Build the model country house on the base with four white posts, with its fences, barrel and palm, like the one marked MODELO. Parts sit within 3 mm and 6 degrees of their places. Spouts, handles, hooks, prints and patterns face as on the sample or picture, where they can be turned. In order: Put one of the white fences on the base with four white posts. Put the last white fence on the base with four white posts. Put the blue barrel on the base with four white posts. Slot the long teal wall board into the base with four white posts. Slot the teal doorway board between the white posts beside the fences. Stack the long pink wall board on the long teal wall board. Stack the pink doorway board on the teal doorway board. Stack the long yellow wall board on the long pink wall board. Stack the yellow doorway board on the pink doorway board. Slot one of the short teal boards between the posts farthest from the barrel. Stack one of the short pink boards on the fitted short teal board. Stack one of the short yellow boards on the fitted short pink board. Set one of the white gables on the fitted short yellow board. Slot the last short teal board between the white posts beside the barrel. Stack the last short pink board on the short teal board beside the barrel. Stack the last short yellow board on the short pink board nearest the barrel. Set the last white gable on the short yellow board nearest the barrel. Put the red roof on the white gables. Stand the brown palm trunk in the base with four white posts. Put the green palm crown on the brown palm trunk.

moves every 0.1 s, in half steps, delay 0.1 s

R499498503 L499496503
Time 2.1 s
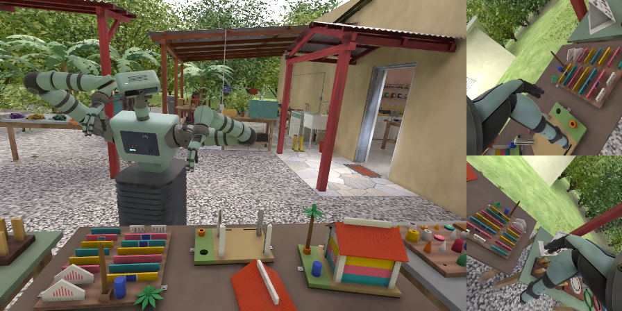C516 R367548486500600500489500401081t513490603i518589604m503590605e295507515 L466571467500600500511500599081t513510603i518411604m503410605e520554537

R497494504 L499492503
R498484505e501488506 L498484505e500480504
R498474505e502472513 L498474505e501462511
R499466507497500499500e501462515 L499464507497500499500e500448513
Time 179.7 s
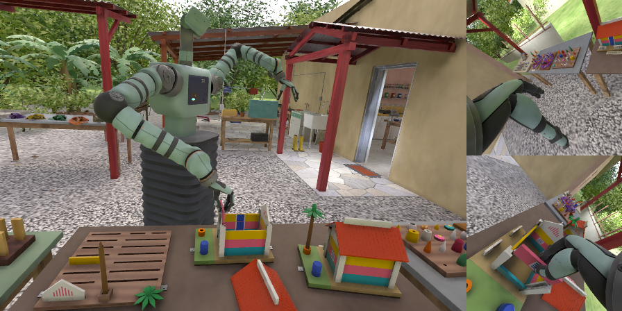C516 R496601440499600500599501512002t513532604i519545605m504547605e412517427 L576510596500600500408500538081t513510603i518411604m503410605e502444653

R496496500
hold
R496496502
hold
hold
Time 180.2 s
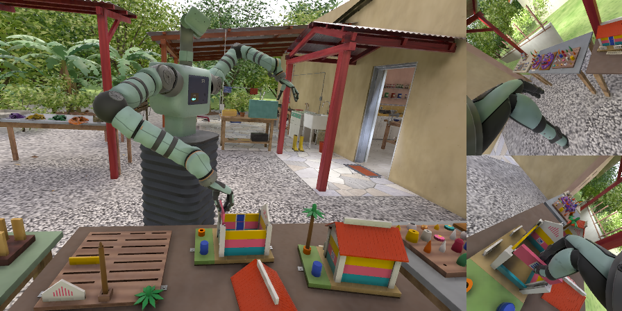C516 R495600440499600500599501512002t513532604i519545605m504547605e412517427 L576510596500600500408500538081t513510603i518411604m503410605e502444653

R498502501499506494500
R498506501502510490500
R498506501501508493500
R498508501t503512496i498492497
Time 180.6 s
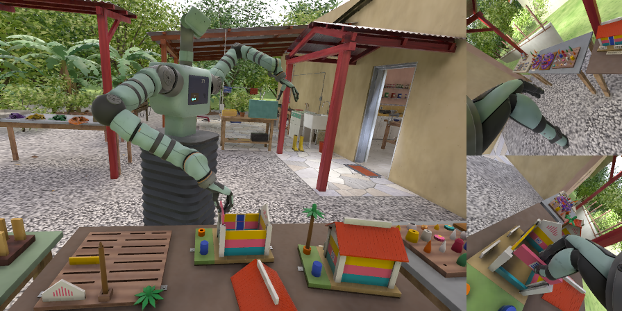C516 R495602440504600500600496507002t513532604i519545605m504547605e409520429 L576510596500600500408500538081t513510603i518411604m503410605e502444653

R499512503
R499512503
R498506501
hold
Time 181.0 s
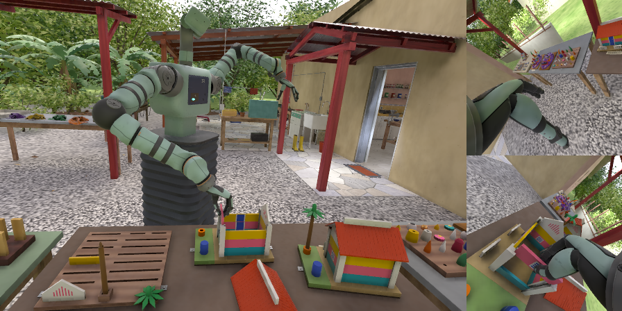C516 R495605440504600500600496507002t513532604i517546606m504547605e409523429 L576510596500600500408500538081t513510603i518411604m503410605e503444653

R498498501
hold
R498498501
R498510501
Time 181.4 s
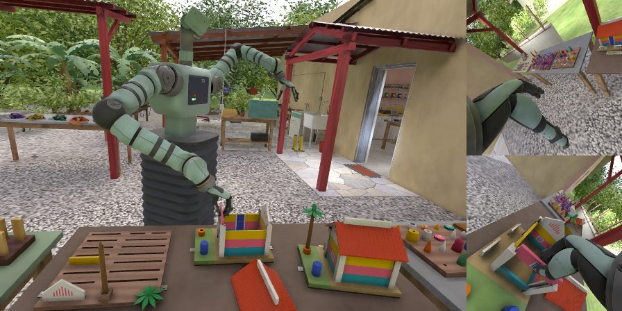C516 R495605440504600500600496507002t513532604i517546606m504547605e409523429 L576510596500600500408500538081t513510603i518411604m503410605e503444653

R498524501502498499500
R498536501
R498544501
R498552501
